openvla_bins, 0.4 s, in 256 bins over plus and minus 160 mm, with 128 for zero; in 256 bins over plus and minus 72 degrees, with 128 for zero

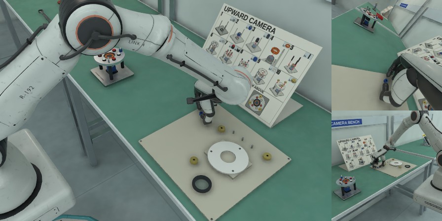R 130 12 1045, -2 67 74, -19 -73 66, 11, tips 24 43 155, 25 90 156, 9 62 105, -14 57 94, -30 55 85. Camera 720, 0 -73 -68

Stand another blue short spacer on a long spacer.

128 128 128 128 128 128 7 127 132 128 128 125 128 128 128 128 128 128 128 128 128 128
